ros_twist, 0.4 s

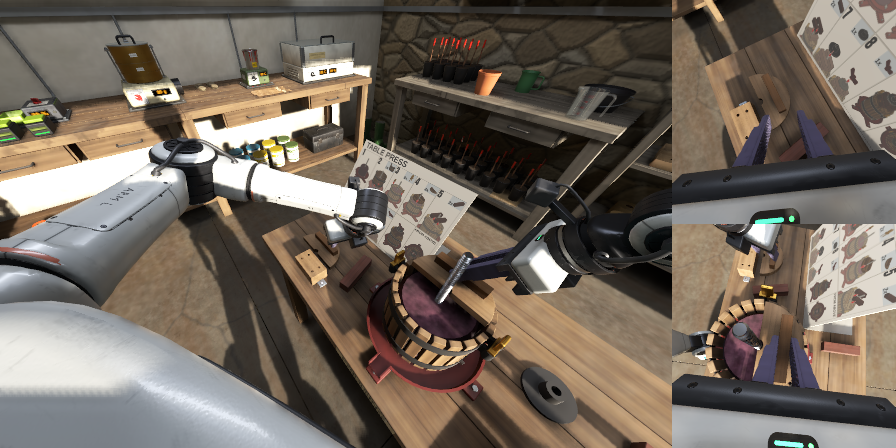R 476 -87 241, 24 43 -87, 88 -48 0, 19. L 541 197 131, 37 35 -86, 68 -73 -1, 45. Base. Camera 145 34 615, 65 30 -70, 42 -91 0

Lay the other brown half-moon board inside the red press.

right_twist: {linear: {x: 0.000, y: 0.000, z: 0.000}, angular: {x: 0.00, y: 0.00, z: 0.00}}
right_gripper: {position: 0.000}
left_twist: {linear: {x: 0.094, y: 0.142, z: -0.100}, angular: {x: -0.03, y: 0.02, z: 0.63}}
left_gripper: {position: 0.045}
cmd_vel: {linear: {x: 0.000, y: 0.000}, angular: {z: 0.000}}
